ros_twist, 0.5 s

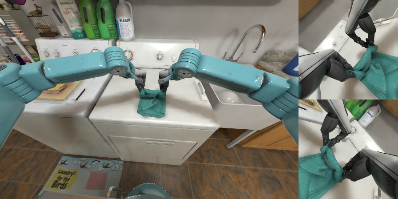R 559 -32 1023, 6 2 -100, 93 37 7, 1, tips 15 35 125, 22 50 126, 8 52 127. L 559 83 1022, 7 -2 -100, -93 37 -7, 0, tips 14 -36 125, 22 -49 125, 4 -48 126. Base. Camera 151 7 1356, 69 6 -72, 8 -100 0

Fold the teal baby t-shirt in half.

right_twist: {linear: {x: -0.036, y: 0.001, z: -0.016}, angular: {x: 0.06, y: -0.13, z: 0.01}}
right_gripper: {position: 0.000}
right_thumb: {thumb_x: 0.000, thumb_y: 0.000, thumb_z: 0.000}
right_index: {index_x: 0.000, index_y: 0.000, index_z: 0.000}
right_middle: {middle_x: 0.000, middle_y: 0.000, middle_z: 0.000}
left_twist: {linear: {x: -0.037, y: 0.003, z: -0.017}, angular: {x: -0.06, y: -0.12, z: 0.00}}
left_gripper: {position: 0.000}
left_thumb: {thumb_x: 0.000, thumb_y: 0.000, thumb_z: 0.000}
left_index: {index_x: 0.000, index_y: 0.000, index_z: 0.000}
left_middle: {middle_x: 0.000, middle_y: 0.000, middle_z: 0.000}
cmd_vel: {linear: {x: -0.001, y: 0.000}, angular: {z: 0.000}}
